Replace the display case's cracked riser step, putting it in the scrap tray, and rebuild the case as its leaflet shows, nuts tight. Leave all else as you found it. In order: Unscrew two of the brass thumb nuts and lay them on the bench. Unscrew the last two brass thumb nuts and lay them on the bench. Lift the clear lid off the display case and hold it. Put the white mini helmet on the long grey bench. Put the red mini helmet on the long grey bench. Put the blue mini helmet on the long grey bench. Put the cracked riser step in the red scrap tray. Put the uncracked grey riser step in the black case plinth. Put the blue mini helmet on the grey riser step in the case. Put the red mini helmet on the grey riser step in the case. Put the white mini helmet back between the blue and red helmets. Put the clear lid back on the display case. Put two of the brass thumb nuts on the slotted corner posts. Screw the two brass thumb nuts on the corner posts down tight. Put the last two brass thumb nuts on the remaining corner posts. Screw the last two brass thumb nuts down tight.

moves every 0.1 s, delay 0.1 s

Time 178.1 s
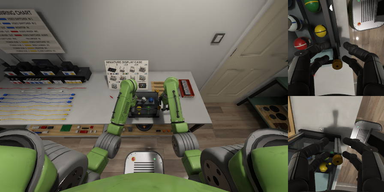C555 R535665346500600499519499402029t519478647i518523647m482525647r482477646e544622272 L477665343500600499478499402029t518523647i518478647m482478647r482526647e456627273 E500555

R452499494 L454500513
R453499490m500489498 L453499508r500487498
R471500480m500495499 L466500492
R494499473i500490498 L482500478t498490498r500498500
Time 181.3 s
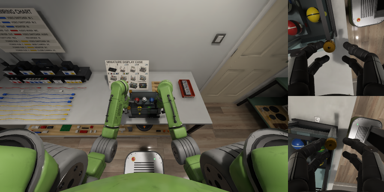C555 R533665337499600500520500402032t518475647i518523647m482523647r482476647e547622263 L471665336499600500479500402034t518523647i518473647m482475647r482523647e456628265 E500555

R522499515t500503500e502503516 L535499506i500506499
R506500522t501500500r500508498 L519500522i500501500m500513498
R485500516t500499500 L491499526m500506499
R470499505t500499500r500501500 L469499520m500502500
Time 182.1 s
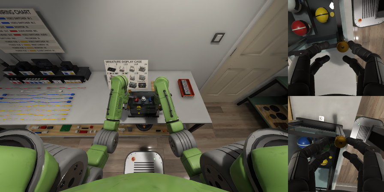C555 R522663341500600500520500402033t519477646i518526647m482523646r482477647e542621270 L463663345500600499479499402035t519528648i518477647m482477647r482523647e453627274 E500555

R516500483 L506500487t499492498
R530500493 Lt499495499
R538501501 L504499497t500499500
R536501505t500507499 Lt500502501
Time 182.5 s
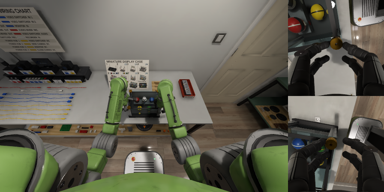C555 R532664337499600500520500402031t518475647i518523647m482523647r482475647e546622264 L466664342500600500478500402028t518521646i518477647m482477647r482523647e455627270 E500555

R521499515 Le498481493
R504500522t500501500r500509498 Le498481493
R484499517t500499500 Le498481493
R471499505r500501500 Le498481493
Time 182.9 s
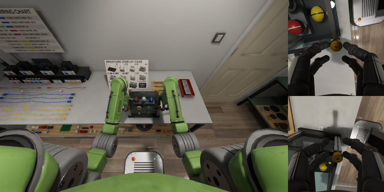C555 R535664345500600499520499402029t518478647i518522647m482528648r482477647e545621271 L465663342499600500478500402029t518523647i518477647m482477647r482523647e454627270 E500555

R463499496
R466499493m500490498
R482499489m500496499
R499498487i500491498m500499500
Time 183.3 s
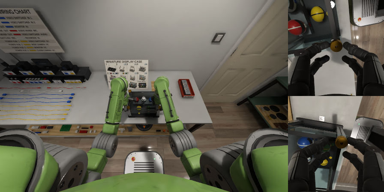C555 R523664342500600500520500402036t518477647i518529648m482522646r482477647e542620270 L465663342499600500478500402029t518523647i518477647m482477647r482523647e454627270 E500555

R507499490i500491498m500501500
Ri500496499
Ri500499500
Ri500501500
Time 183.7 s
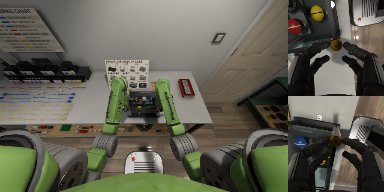C555 R526664340500600500519500402028t518477647i518521646m482523646r482477647e544621268 L466664342500600500478500402029t518523647i518477647m482477647r482523647e454627270 E500555

hold
Ri500501500
Rt500505500i500496500m500495500r500506500 Lt500494500i500505500m500505500r500494500
R499500499 L500500498501500500500
Rt500505500i500496500m500495500r500506500 Lt500494500i500506500m500505500r500494500
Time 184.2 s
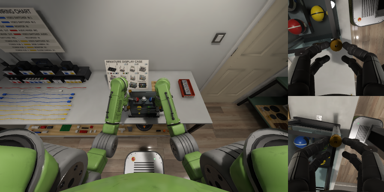C555 R525664340500600500519500402025t518480647i518520646m482520647r482481647e544621268 L466664342500600500478500402024t518520647i518480647m482480647r482519647e454628270 E500555

Rt500500499i500501500m500495500r500505500 Lt500499500i500501500m500505500r500495500
R500500500500507500500t500504498i500495498m500496498r500505498 L500500500500507500500t500494498i500508497m500506498r500494498
R500500502500519500500t500513495i500484494m500486494r500515493 L501500502500519500500t500486494i500519492m500516493r500484492
R500500504500532500500t500520492i500474489m500477489r500524488 L502500504500532500500t500479490i500529486m500524488r500476487
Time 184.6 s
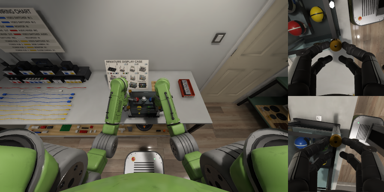C555 R525664340500600500508500400022t518481646i518519646m482513644r482489645e544620268 L466664342500600500467500406022t518518647i518480647m482489644r482510644e454627270 E500555

R501499505500541500500t500522491i500471487m500478489r500523488 L503499505500541500500t500478490i500531485m500521489r500478488
R502499505500542500500r500516492 L503499505500542500500i500530486r500484492
R502499504501538500500m500484492 L504499504500538499500m500515492
R502499502501527500500i500472487 L503499502501527499500
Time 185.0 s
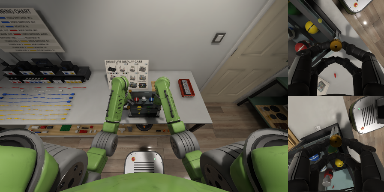C555 R526664343500600500453500412020t517482646i518518646m482506642r482496642e544617269 L467664344500600500421500438020t519517647i518482646m482494642r482504642e455624272 E500555

R501499500500514500500 L502499500501514500500
hold
hold
hold
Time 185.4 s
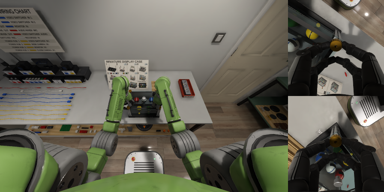C555 R526664343500600500443500418020t517482646i518518646m482506642r482496642e544616269 L467664344500600500415500448020t519517647i518481646m482494642r482504642e455624271 E500555

Rt501511496i500485495m500492496r500508496 Lt499489496i500516494m500508496r500492496
R500499498500500500500t500501500i500499500m500499500r500501500 L500499499500499500500t500501500i500501500m500501500r500499500
Rt500499500i500501500m500501500r500499500 L500499499500500500500i500499500m500499500r500501500
R500499499t500499500i500501500m500501500r500499500 L500498499t500501500i500499500m500499500r500501500
R500494499t500499500i500502500m500502500r500498500 L500493499t500501500i500498500m500498500r500502500
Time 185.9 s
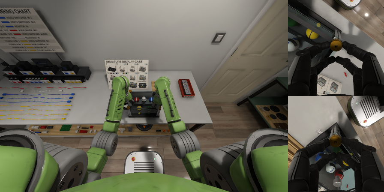C555 R526664343500600500443500418024t517479647i518520646m482508643r482494643e544616269 L467664344500600500415500448024t519520647i518479647m482492643r482506642e455624272 E500555

R501486499t500498500i500503500m500502500r500498500 L499486499500499500500t500502500i500498500m500498500r500502500
R505474500500496500500t501492499i500509500m500513502r500485502 L494474500500496500500t499508499i500492500m500488502r500514502
R511466500500490500500t501487499i500514500m500521503r500477503 L488465501500490500500t499513499i500487500m500480503r500522503
R520466502500481500500t501485500i500516500m500524503r500474503e504490507 L476466502500481500500t499516500i500483500m500476503r500526503
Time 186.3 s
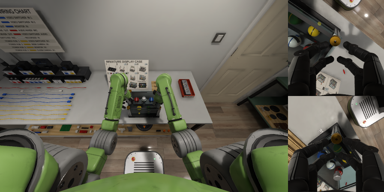C555 R528654343500600500449500414041t518471646i518528646m482519645r482481645e544611270 L465654345500600500418501442040t519528646i518472647m482481645r482518644e454618273 E500555

R529473503500473500500t501491500i500510500m500518502r500482502 L467473503500473500500t500510500i500489500m500482502r500519502
R534484504500470500500r500490501 L462485504500470500500i500495500m500489501r500511501
R533494503500470499500m500505500r500495500 L463494504500471500500
R525498503500477499500 L472498503500477500500r500502500
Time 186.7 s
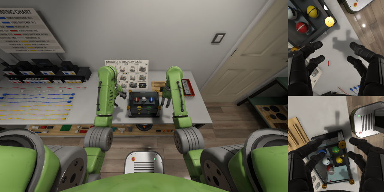C555 R541647345499600500487500401059t518462646i518537646m482537646r482464647e547611273 L450647347501600501447501415060t519538646i518462647m482464647r482536646e450613275 E500555

R516499501500485499500 L482499501500485501500
R508499499 L492500500500493501500m500499500r500501500
R503500498500498500500
L500499498500500500500
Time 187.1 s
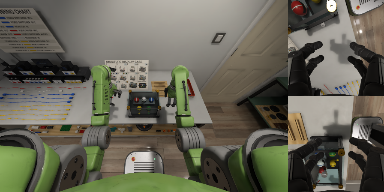C555 R545647345500600500500500400059t518462646i518538646m482538646r482462646e548612273 L446647347500600501460501408060t519538646i518462647m482463647r482537646e449613275 E500555

hold
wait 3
R500499499
L500500500
hold
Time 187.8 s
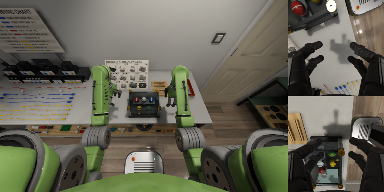C555 R545647345500600500500500400059t518462646i518538646m482538646r482462646e548612273 L446647347500600500460500408060t519538646i518462647m482462647r482537646e449613275 E500555

hold
hold
hold
hold
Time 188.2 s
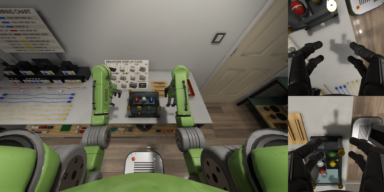C555 R545647345500600500500500400059t518462646i518538646m482538646r482462646e548612273 L446647348500600500460500408060t519538646i518462647m482462647r482537646e449613275 E500555

hold
hold
hold
hold
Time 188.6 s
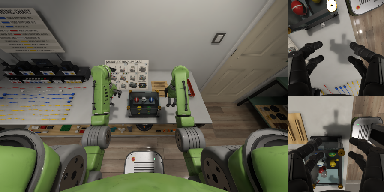C555 R545647345500600500500500400059t518462646i518538646m482538646r482462646e548612273 L446647348500600500460500408060t519538646i518462647m482462647r482537646e449613276 E500555

done
